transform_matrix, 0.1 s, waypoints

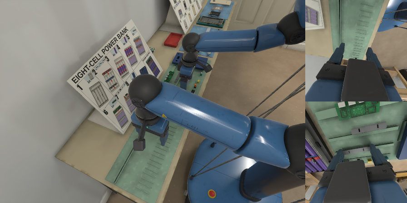R 397 -152 19, 0 0 -100, 0 -100 0, 83. L 401 218 129, 0 0 -100, -100 1 0, 69. Base. Camera 270 422 626, 30 -53 -79, -91 -42 -7
right matrix: 1.000 0.000 0.000 0.397 0.000 -1.000 0.000 -0.152 0.000 0.000 -1.000 0.019; gripper: 0.083
left matrix: -0.007 -1.000 -0.001 0.401 -1.000 0.007 -0.004 0.218 0.004 0.001 -1.000 0.129; gripper: 0.069
base: 0.000 0.000 0.000

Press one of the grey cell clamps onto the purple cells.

right matrix: 1.000 0.000 0.000 0.397 0.000 -1.000 0.000 -0.151 0.000 0.000 -1.000 0.020; gripper: 0.073
left matrix: -0.007 -1.000 0.007 0.401 -1.000 0.007 -0.004 0.218 0.004 -0.007 -1.000 0.129
